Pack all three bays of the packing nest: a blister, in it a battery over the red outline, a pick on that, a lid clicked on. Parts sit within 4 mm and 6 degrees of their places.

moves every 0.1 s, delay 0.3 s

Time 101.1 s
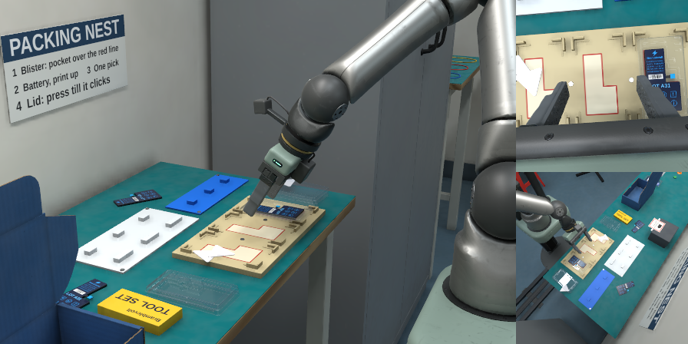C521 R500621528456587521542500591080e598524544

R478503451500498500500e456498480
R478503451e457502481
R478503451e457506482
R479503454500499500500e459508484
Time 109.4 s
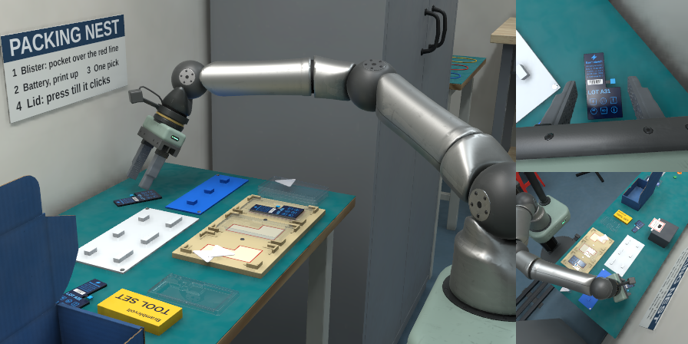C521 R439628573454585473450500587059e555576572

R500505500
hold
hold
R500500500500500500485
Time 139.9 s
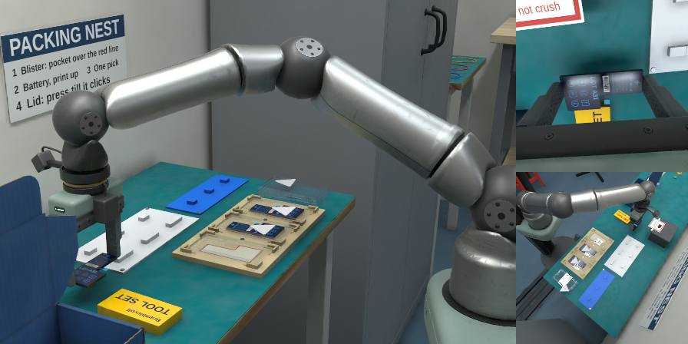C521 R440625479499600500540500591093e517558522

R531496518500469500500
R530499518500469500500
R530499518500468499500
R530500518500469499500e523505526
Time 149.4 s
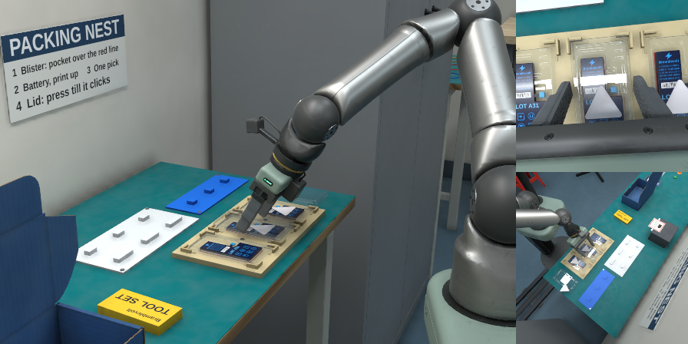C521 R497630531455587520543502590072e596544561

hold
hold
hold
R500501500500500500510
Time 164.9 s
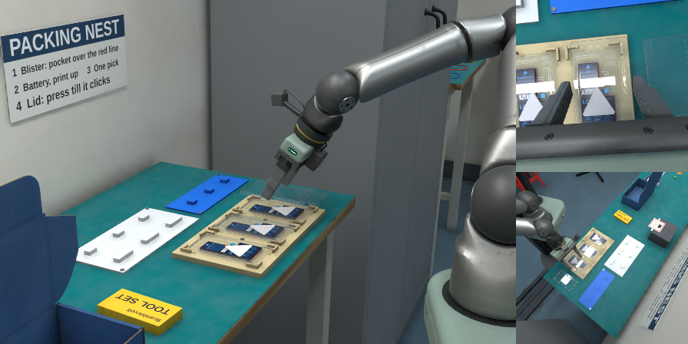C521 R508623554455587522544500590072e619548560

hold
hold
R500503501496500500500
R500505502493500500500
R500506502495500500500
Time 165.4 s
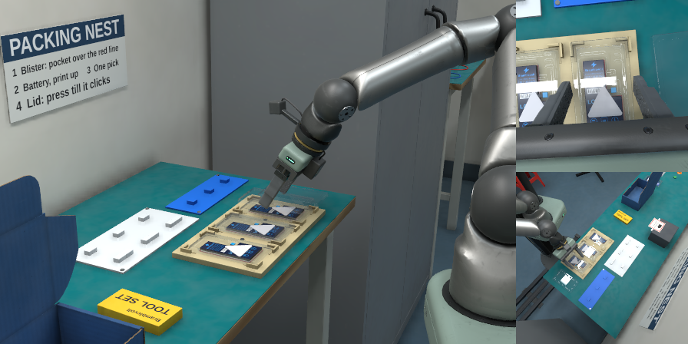C521 R507627552455587522544500590072e617548561

R500506500
R500506499501500500500
R500504499503500500500
R500503499505500500500
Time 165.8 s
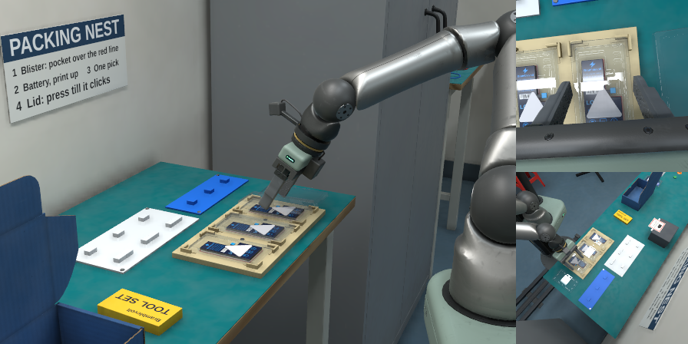C521 R507628553455588516544506590072e618551563

R500503499505500501500
R500502499503500501500
R500501500
hold
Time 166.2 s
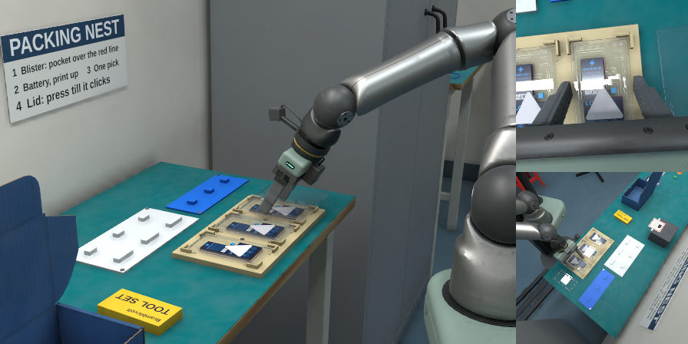C521 R507630552455587520544502590072e617550563

hold
R500500501500500500510
R500500501500500500508
hold
hold
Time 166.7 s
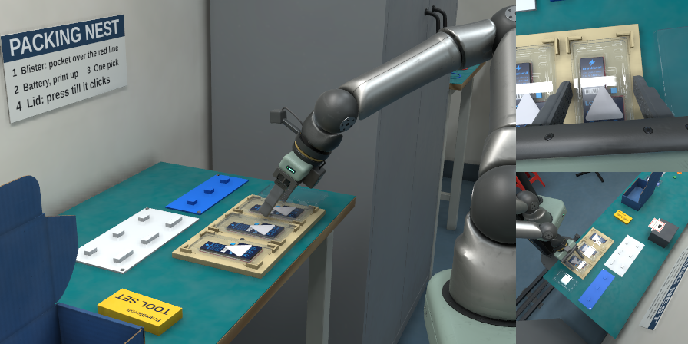C521 R507631552454586522544500590072e616549562

R500498500
R500495500
R499493500
R499495500
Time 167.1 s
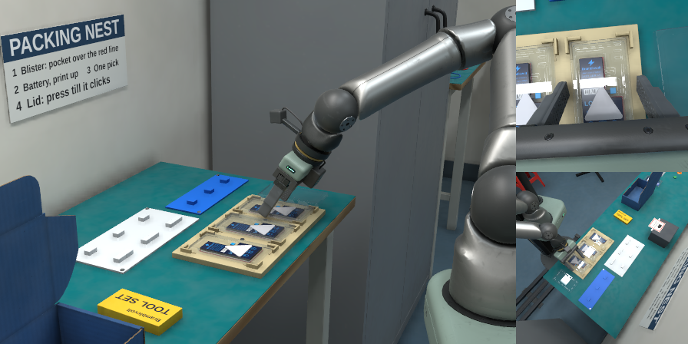C521 R507631553454586522544500590080e616549562

R500498500
hold
R500500500500500500464
hold
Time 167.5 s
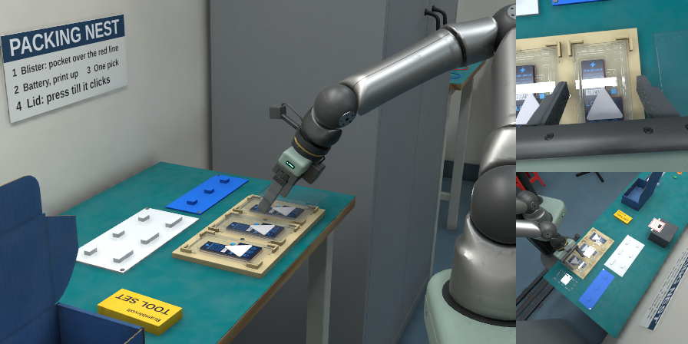C521 R507629552454586522544500590080e617548561

hold
hold
hold
R500502500
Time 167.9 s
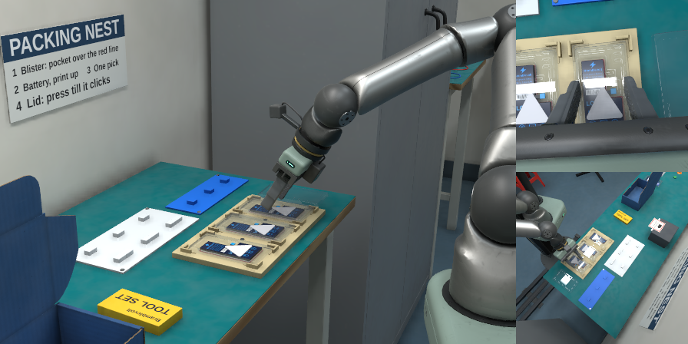C521 R507628552454586522544500590051e617548561

R500505500
R500508500
R500509500e497506505
R501512500
R501514500
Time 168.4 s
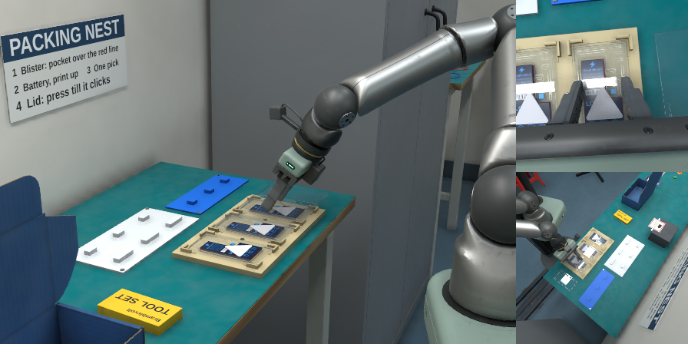C521 R507629552454586522544500590044e616549562

R500514500
R500513500
R500508500
R500502500
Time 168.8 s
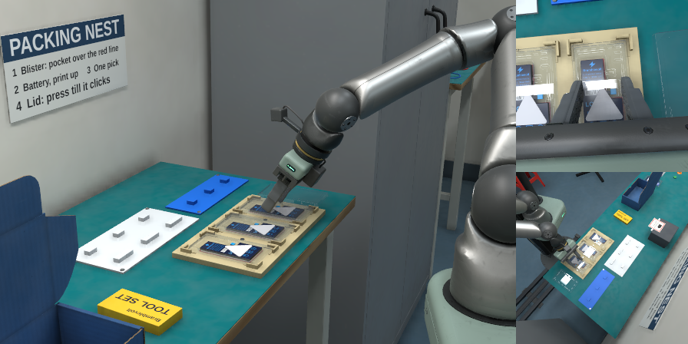C521 R507630553453585523544500590044e616549562

R500501500
hold
hold
R500495500
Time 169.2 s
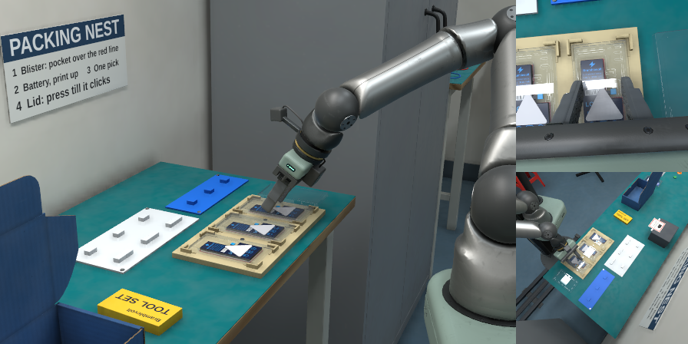C521 R507630553454586522544500590044e617549562

R501488502500500499540
R507484513500501499540
R513485525500501500531e525506496
R518493534
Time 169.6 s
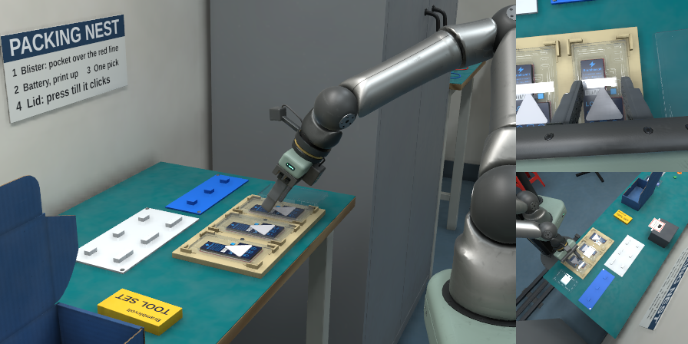C521 R507629552454586522544500590044e617549562

R520501538500501500500
R519505537
R517505533500501500500e520515500
R512503524e514513501
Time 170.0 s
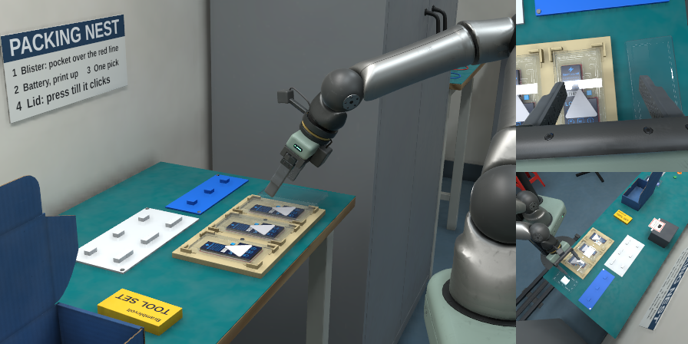C521 R512623562455586523544500590086e626550560

R508501514
R503500506
R501500502
hold
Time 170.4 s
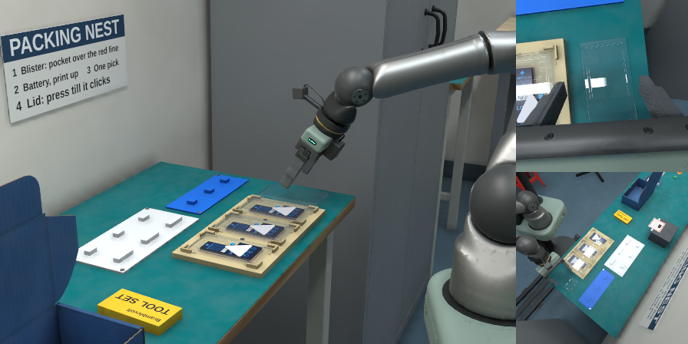C521 R519625576455586523546500589086e634556559

hold
R496507500500498500500
R493514500500497500500
R494517500500497500500
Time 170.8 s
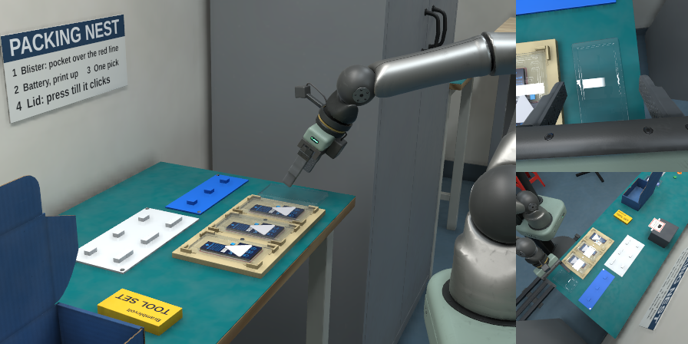C521 R520625578455586523546500589086e635557559

R496516500500497500500
R498513500
R499508500
R501504500
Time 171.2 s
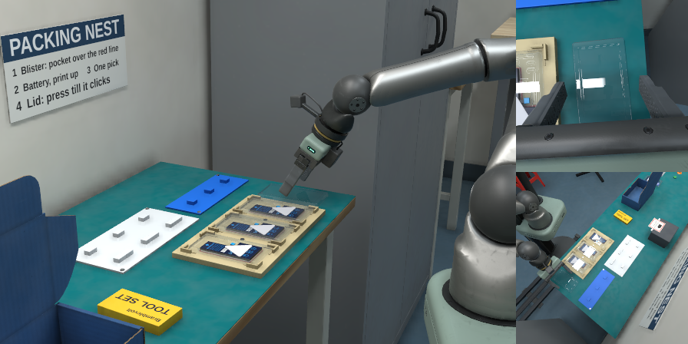C521 R518631578454586521542500591086e633559561

R500502500
hold
hold
R500500500500500500483
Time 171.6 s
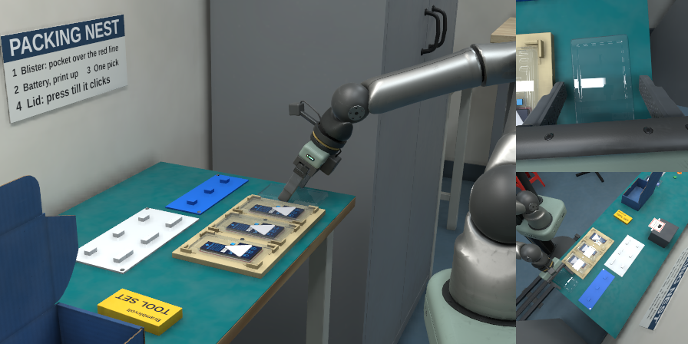C521 R518634578454586521541500591086e632561563

hold
hold
hold
hold
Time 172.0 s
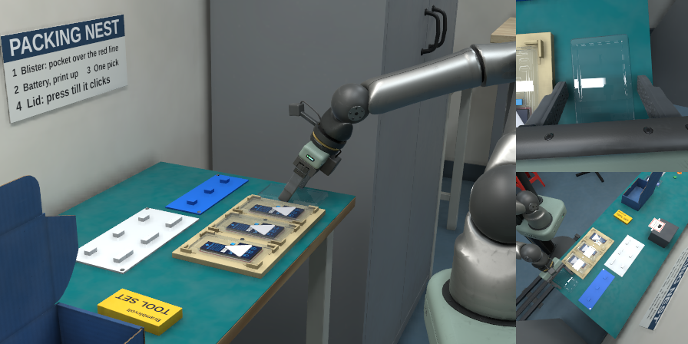C521 R518634578454586521541500591072e632561563

hold
R500492500
R499483498e502495496
R494476486e497488495
R488473473e489481494
R482477461500501500500e481477495
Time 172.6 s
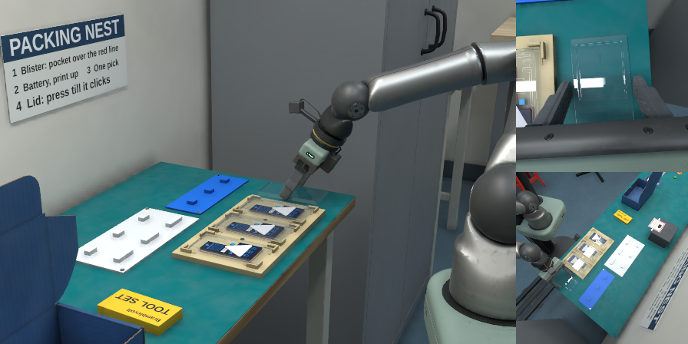C521 R517632578454586521541500591072e632560563

R479485454e474477496
R478491451e469477497
R478494450500500500500e465478496
R478497451e461479495
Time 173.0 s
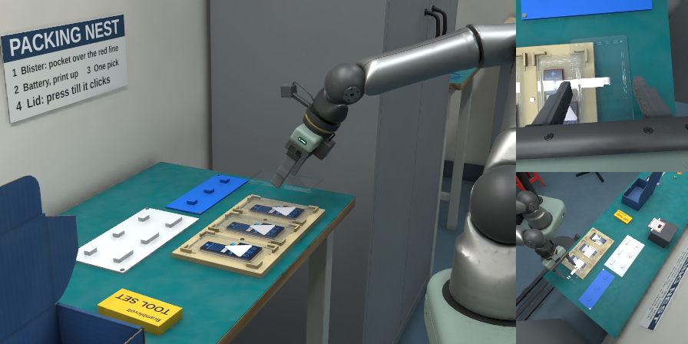C521 R512621565454586521542500591072e628553560

R478499450e458480494
R477500450500501500500e454481493
R478502451
R478505452
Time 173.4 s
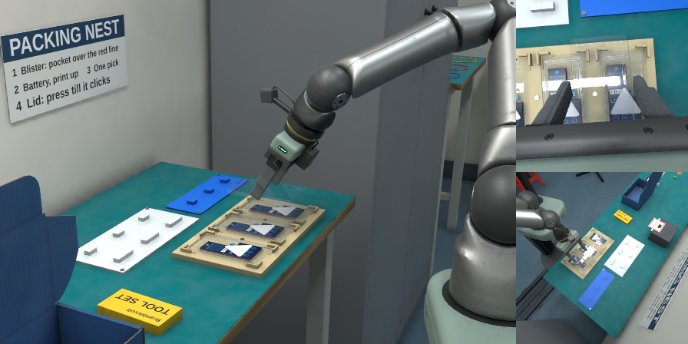C521 R503619545455586522542500591072e613542558

R480508455e452488487
R483511462e457495490
R487512471
R492511483
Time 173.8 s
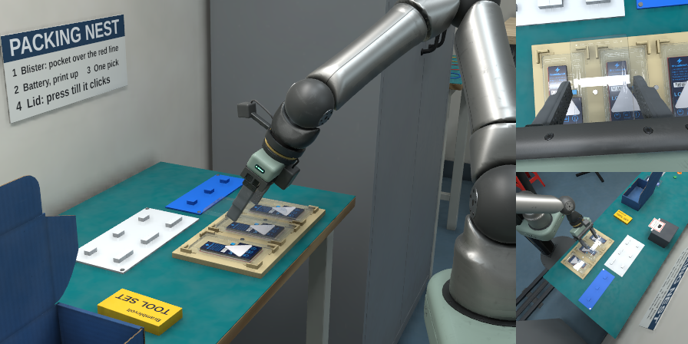C521 R494620524455586522543499590072e592534553

R497509493
R500506498
hold
hold
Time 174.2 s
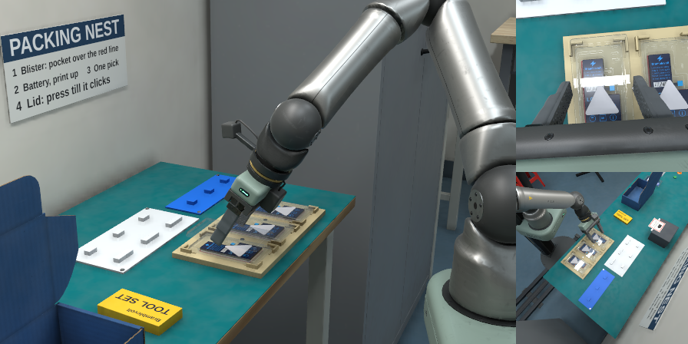C521 R488625510455586522543499590072e576532549

hold
R500502501496501500500
R500505502492501500500
R500506501494500500500
R500506500
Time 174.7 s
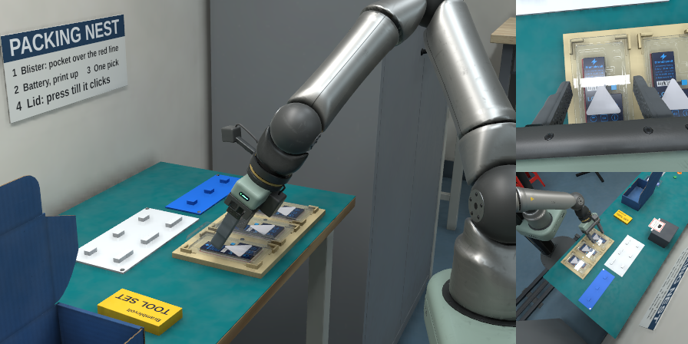C521 R488627510455586522543500590072e575533549

R500506499502500500500
R500505499503500500500
R500503498504500500500
R500503500505500500500
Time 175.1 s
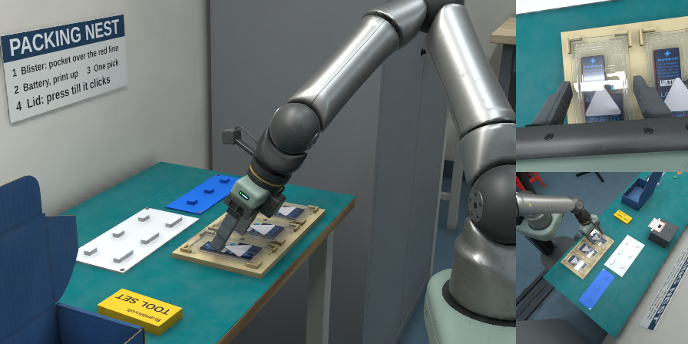C521 R488629510455588516544507590072e576536552

R500503500
R499501500501500500500
hold
hold
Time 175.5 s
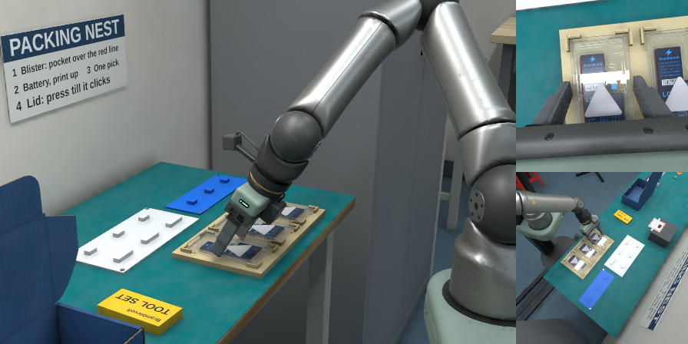C521 R488631510455587521544501590072e572534550

R500500500500500500510
R500500500500500500508
hold
hold
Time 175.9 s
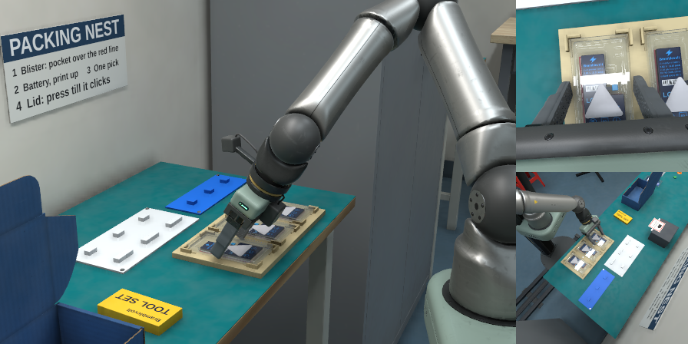C521 R487631510455587522544500590073e572534549

R499498500
R498494501
R497493502
R498495501
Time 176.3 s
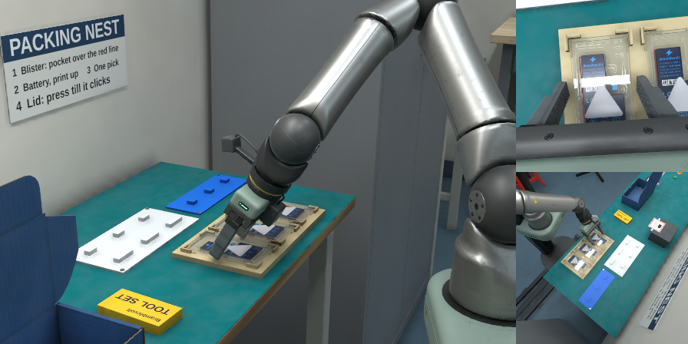C521 R487631510455587522544500590080e572534549

R499497500
hold
hold
R501500500500500500464
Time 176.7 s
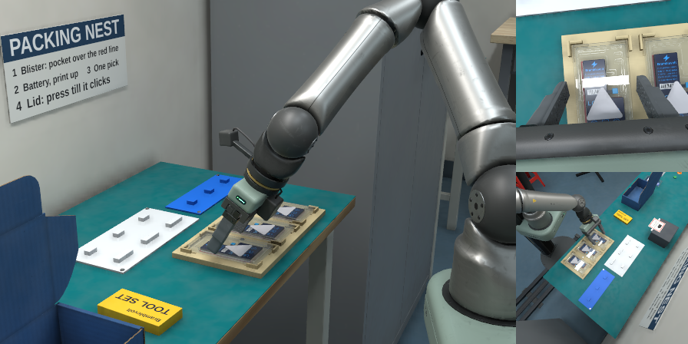C521 R486629510455587522544501590080e573533549

hold
R500500500
hold
R500501500
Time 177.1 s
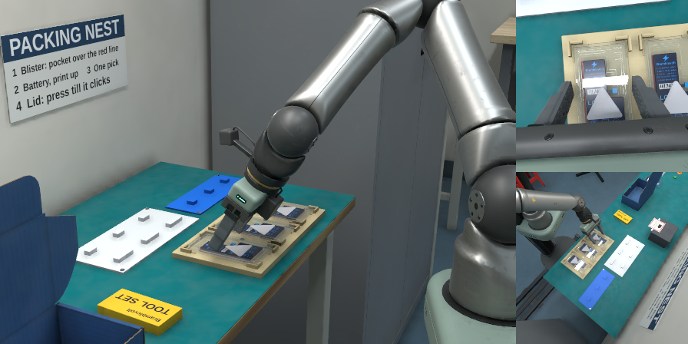C521 R487628510455587522544500590054e573533549

R500503500
R500505500
R500508500
R500509500
R500512500
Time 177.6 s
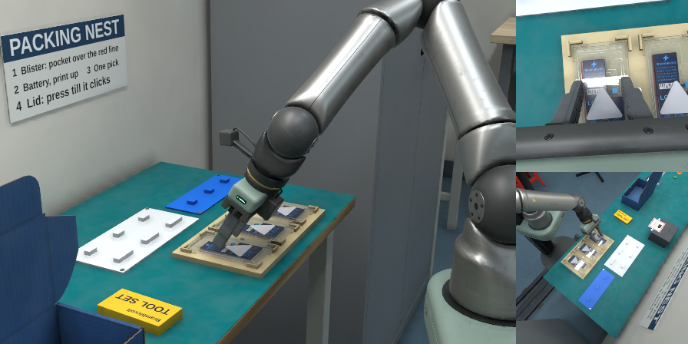C521 R487628510455587522544500590044e573533549

R500514500
hold
R500513500
R500507500
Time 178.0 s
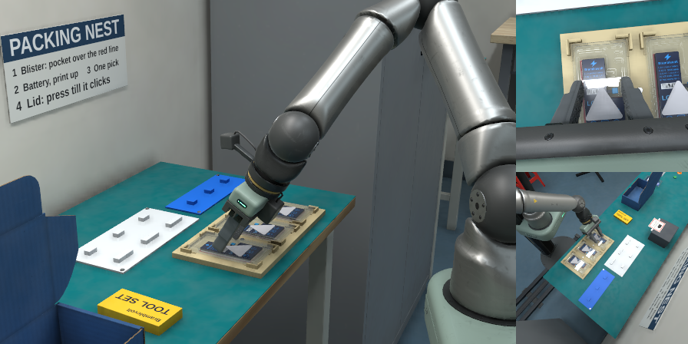C521 R487630510454586522544500590044e572534549

R500502500
R500501500
R500501500
hold
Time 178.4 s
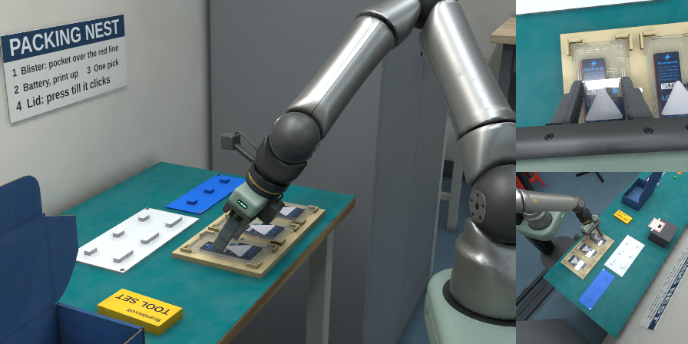C521 R487630510454586523544500590044e572533549

hold
R500495500500500500500
R500487500500500500540e508497499
R504475498500500500540e517493497
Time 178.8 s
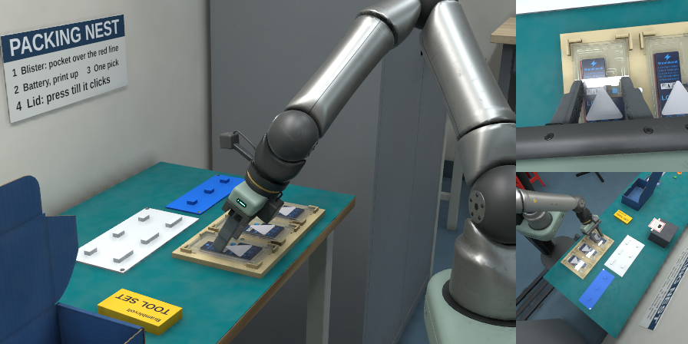C521 R487630510455586522544500590044e572534549

R508466496500500500538e524489495
R511461495e527490495
R512461494e527493497
R514463493e524496499
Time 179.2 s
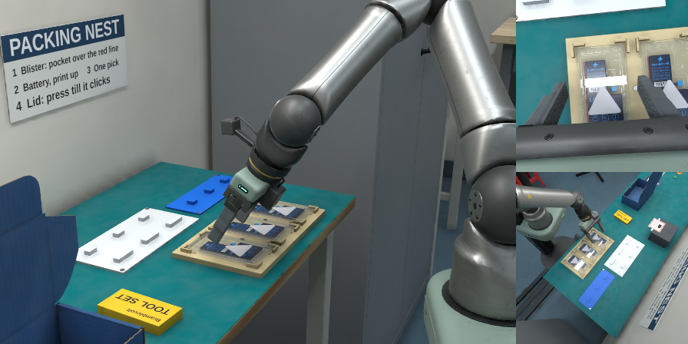C521 R488622510455586522544500590084e576532548

R514469493e520498501
R512480494
R509490496
R504496498
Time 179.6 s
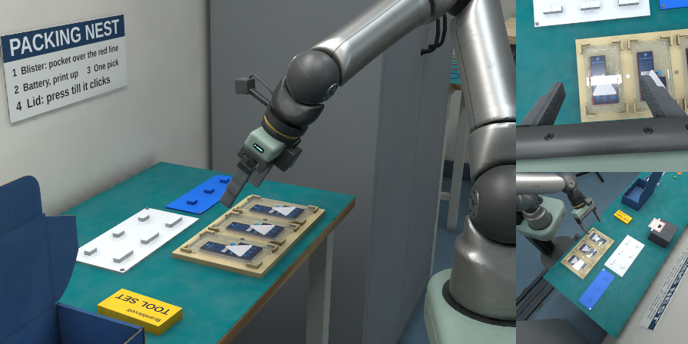C521 R493607507454586522544500590090e588528547

hold
hold
hold
hold
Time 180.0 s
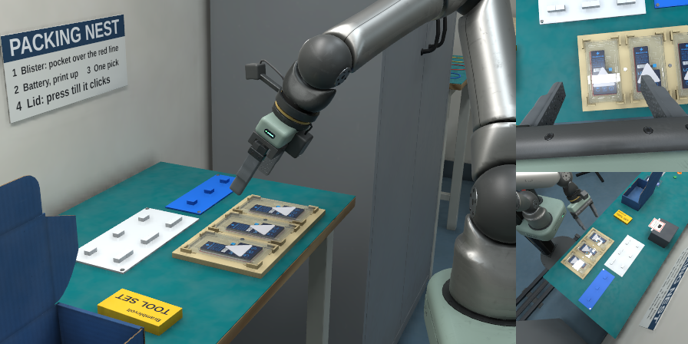C521 R497600505455586522544500590090e593528547

hold
hold
hold
hold
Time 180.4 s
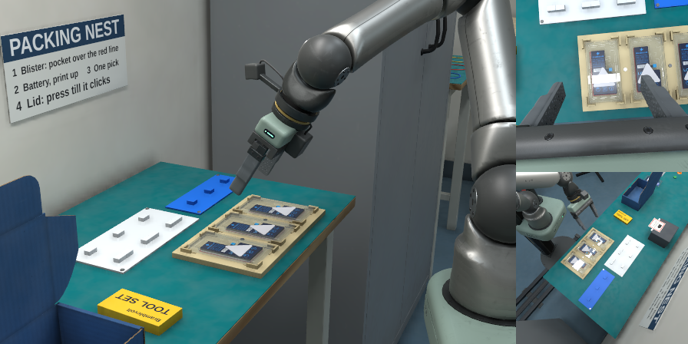C521 R497600505455586522544500590090e592528547

hold
hold
hold
hold
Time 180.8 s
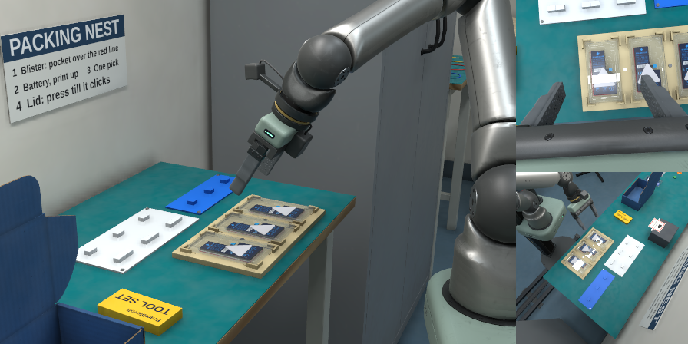C521 R497601505455586522544500590090e592528547

done
